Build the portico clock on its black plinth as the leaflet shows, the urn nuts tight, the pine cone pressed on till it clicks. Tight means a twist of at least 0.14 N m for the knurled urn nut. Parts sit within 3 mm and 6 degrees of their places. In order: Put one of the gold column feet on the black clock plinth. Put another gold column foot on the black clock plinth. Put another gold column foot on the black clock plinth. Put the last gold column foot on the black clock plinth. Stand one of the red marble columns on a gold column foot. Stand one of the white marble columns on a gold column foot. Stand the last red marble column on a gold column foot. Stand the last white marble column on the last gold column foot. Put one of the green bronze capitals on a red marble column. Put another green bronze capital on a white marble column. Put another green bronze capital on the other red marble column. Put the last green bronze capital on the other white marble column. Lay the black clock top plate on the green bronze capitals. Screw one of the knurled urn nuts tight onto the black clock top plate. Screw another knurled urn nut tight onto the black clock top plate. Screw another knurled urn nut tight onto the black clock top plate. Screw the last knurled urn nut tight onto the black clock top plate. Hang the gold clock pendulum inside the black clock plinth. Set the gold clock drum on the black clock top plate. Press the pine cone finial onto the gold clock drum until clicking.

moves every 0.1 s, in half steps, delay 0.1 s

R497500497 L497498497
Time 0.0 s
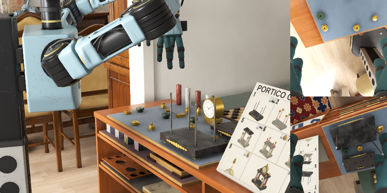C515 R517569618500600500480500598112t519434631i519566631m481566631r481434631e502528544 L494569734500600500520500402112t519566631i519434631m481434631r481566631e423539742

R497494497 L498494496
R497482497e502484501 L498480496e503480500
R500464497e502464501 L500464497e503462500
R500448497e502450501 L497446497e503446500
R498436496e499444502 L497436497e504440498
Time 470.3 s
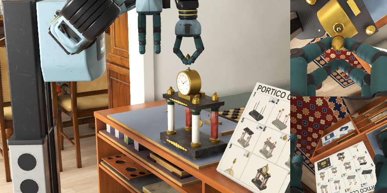C515 R500546555500600500502500600112t519434631i519566631m481566631r481434631e470520491 L533571632500600500599500485010t519512630i519487631m481495628r481505628e510513705

Li499542466m500532474
L499502506t499473485i499542466r500468474
L499504511i499542466
L500508513i499542466
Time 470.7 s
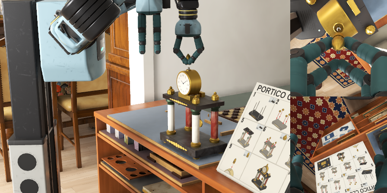C515 R501547555500600500502500600112t519434631i519566631m481566631r481434631e470520491 L533572633500600500599500485010t519512630i519487631m481495628r481505628e509513706

L501510512i499542466
L500512509i499542466
L499512506i499542466
L498512504i499542466
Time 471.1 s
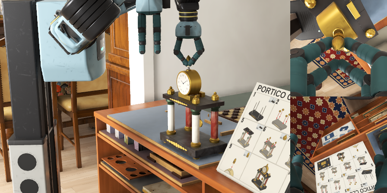C515 R500546555500600500502500600112t519434631i519566631m481566631r481434631e470520491 L533573634500600500599500485010t518512630i519487631m481495628r481505628e509515707

L497512501i499542467
L497512501i499542467
L497514501i499542466
L499512502i499542466
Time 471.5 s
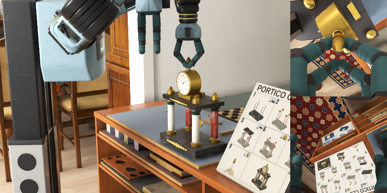C515 R500546555500600500502500600112t519434631i519566631m481566631r481434631e470520491 L533575634500600500599500485009t518512630i519487630m481495628r481505628e510515707

Li499542466
Li498542466
Li498542466
Li498542466
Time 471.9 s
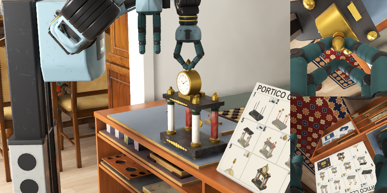C515 R500546555500600500502500600112t519434631i519566631m481566631r481434631e470520491 L533576635500600500599500485009t518512630i519487630m481495628r481505628e510515707

Li498542466
L497504501t501473485i498542466
L497508501i498542466
L499512502i498542466
L499514502t500473485i498542466
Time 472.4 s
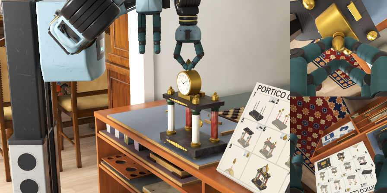C515 R500546555500600500502500600112t519434631i519566631m481566631r481434631e470520491 L533576634500600500599500485009t519513630i519487630m481495628r481505628e510515707

L499518502i498542466
L499518502i498542466m500532473r500468473
L499520502t499471482i500541468m500533473r500467473
L499522502
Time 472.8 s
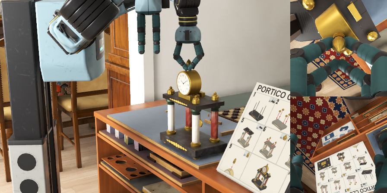C515 R500546555500600500502500600112t519434631i519566631m481566631r481434631e470520491 L533577635501600501599499485009t519513630i519488630m481495628r481505628e510516707

Lt499470482i500542468m500533472r500467472
Lt500470482i500543466m500534471r500466471
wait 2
L497512501
L497508501e496498503
L497504501
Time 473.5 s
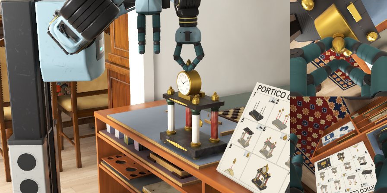C515 R500547555500600500502500600112t519434631i519566631m481566631r481434631e470520491 L533577635501600501599499485009t519512629i519487630m481495628r481505628e510516707

L497502501
L497500501
L497498501
L497498501
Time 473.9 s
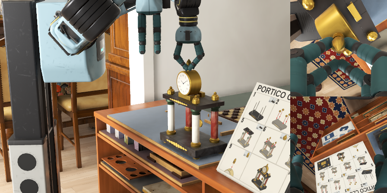C515 R501546555500600500502500600112t519434631i519566631m481566631r481434631e470520491 L533577635500600500599500485009t519512629i519487630m481495628r481505628e509515707

hold
hold
L497496501
L497492501
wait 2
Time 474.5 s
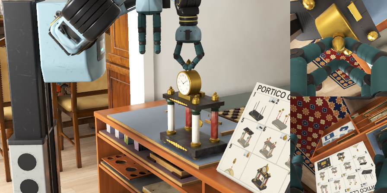C515 R501546555500600500502500600112t519434631i519566631m481566631r481434631e470520491 L533576635500600500599500485009t519513629i519487630m481495628r481505628e509515707

hold
hold
L497502501
L497508501
L499512502
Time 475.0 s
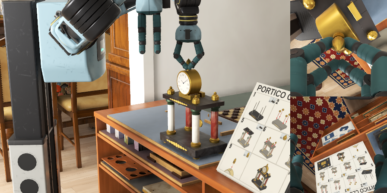C515 R500546555500600500502500600112t519434631i519566631m481566631r481434631e470520491 L533576635500600499599500485009t519513629i519487630m481495628r481505628e509515707

L497514501
L497516501
L497520501
L497522501
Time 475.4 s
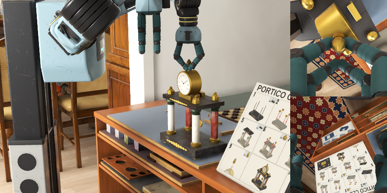C515 R500546555500600500502500600112t519434631i519566631m481566631r481434631e470520491 L533577634501600500599499485009t519513629i519487630m481495628r481505628e510515707

L497522501
L497522501
hold
hold
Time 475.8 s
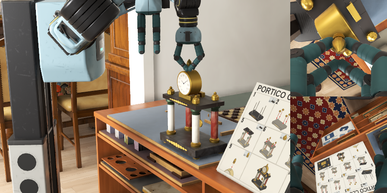C515 R500546555500600500502500600112t519434631i519566631m481566631r481434631e470520491 L533577635501600501599499485009t519513629i519487630m481495628r481505628e510515707

hold
hold
L496512503
L496506503
L496502503
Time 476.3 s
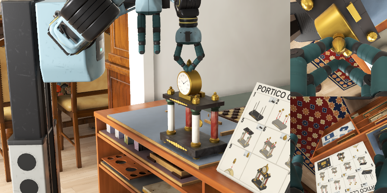C515 R500547555500600500502500600112t519434631i519566631m481566631r481434631e470520491 L533577635501600501599499485009t519513629i519487630m481495628r481505628e510515707

L496498500
L496496500
L496496500
L496496503
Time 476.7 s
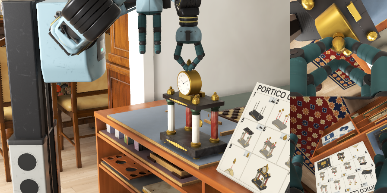C515 R501546555500600500502500600112t519434631i519566631m481566631r481434631e470520491 L533577634500600500599500485010t519513629i519487630m481495628r481505628e509515707

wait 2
L497498501
hold
Lt500477488i500536477m500528480r500472480
L497502501t500492497i500514495m500510495r500490495
L497504501t500501500i500499500m500499500r500501500
Lt500503500i500497500m500497500r500503500
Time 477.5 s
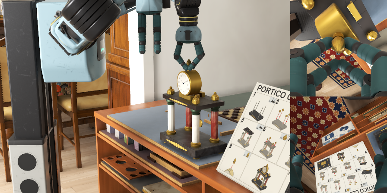C515 R500546555500600500502500600112t519434631i519566631m481566631r481434631e470520491 L533577634500600500599500485012t519514630i519486631m481494628r481506628e509515707

Lt500505500i500495500m500495500r500505500
Lt500514501i500486500m500483502r500517502
L497498501t500517501i500488500m500482502r500518502
L497478501t500509501m500484502r500516502
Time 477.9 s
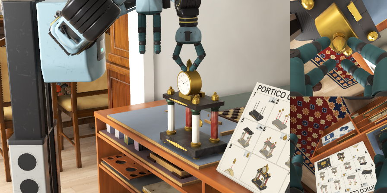C515 R501546555500600500502500600112t519434631i519566631m481566631r481434631e470520491 L533577634500600500599500485035t519526631i519476631m481482630r481518630e509515707

L498454504
L497430510m500495501r500505501
L496420520
L493436542
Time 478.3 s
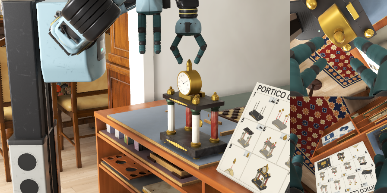C515 R501546555500600500502500600112t519434631i519566631m481566631r481434631e470520491 L533567636500600500599499485041t519529631i519472631m481473631r481527631e507512708

L491462563
L489494587e453514566
L488518607e440524577
L487526616e432536579
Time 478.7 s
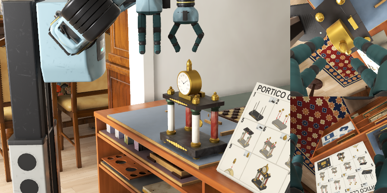C515 R501546555500600500502500600112t519434631i519566631m481566631r481434631e470520491 L532563649501600499599499485041t519528631i519472631m481472631r481528631e499514719

L487524616
L487512604
L487502591
L489494571
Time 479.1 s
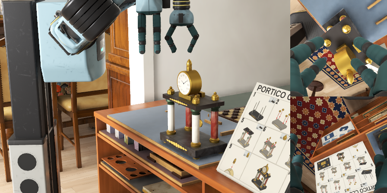C515 R500546555500600500502500600112t519434631i519566631m481566631r481434631e470520491 L530566668501600499599499485041t519528631i519472631m481472631r481528631e487521731

L491490554
L496492532
hold
L498500504
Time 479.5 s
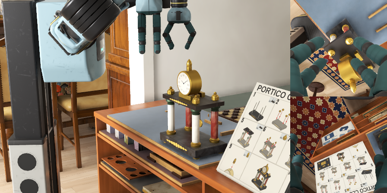C515 R500546555500600500502500600112t519434631i519566631m481566631r481434631e470520491 L529565675500600499599500485041t519528631i519472631m481472631r481528631e482523734

hold
hold
hold
hold
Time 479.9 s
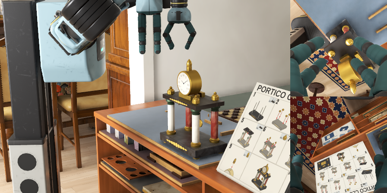C515 R500546555500600500502500600112t519434631i519566631m481566631r481434631e470520491 L529565675500600500599500485041t519528631i519472631m481472631r481528631e482524734

hold
hold
hold
hold
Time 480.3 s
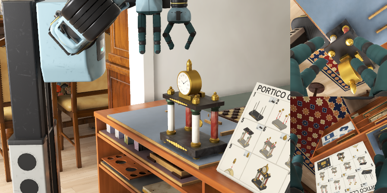C515 R500546555500600500502500600112t519434631i519566631m481566631r481434631e470520491 L529565676500600500599500485041t519528631i519472631m481472631r481528631e482524734

done
